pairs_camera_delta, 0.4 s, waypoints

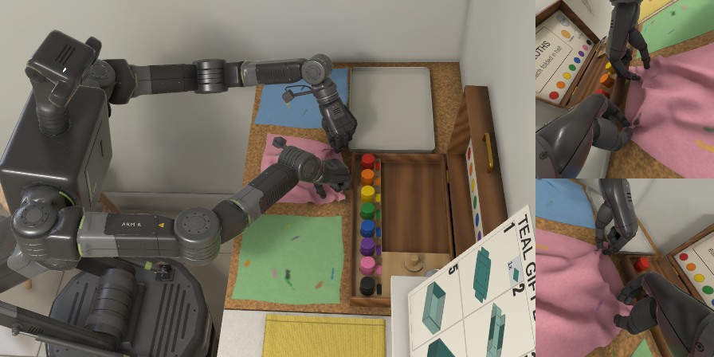R 161 28 1807, 8 63 77, 81 -49 32, 25, tips 15 25 125, 24 63 126, 6 65 126, -9 40 66, -21 39 60. L 183 -84 1899, 9 64 76, -49 -64 60, 0, tips 15 -39 123, 16 -56 124, 7 -44 65, -10 -42 57, -22 -41 52. Base. Camera 1433, -8 -64 -77

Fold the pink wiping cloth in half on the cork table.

R: position x=+1 y=+3 z=+3 rotation rx=-0.4 ry=+0.0 rz=-0.5 grip=-25 thumb thumb_x=+2 thumb_y=+24 thumb_z=-8 index index_x=-1 index_y=-11 index_z=-4 middle middle_x=-1 middle_y=-11 middle_z=-5 ring ring_x=+0 ring_y=+0 ring_z=-3 little little_x=+0 little_y=+0 little_z=-3 | L: position x=+1 y=+0 z=+0 rotation rx=+0.5 ry=-0.4 rz=+0.3 thumb thumb_x=+0 thumb_y=-1 thumb_z=+0 index index_x=+0 index_y=+1 index_z=-1 middle middle_x=+0 middle_y=+0 middle_z=+0 ring ring_x=+0 ring_y=+0 ring_z=+1 little little_x=+0 little_y=+0 little_z=+0 | base forward=+0 left=+0 turn_left=+0.0
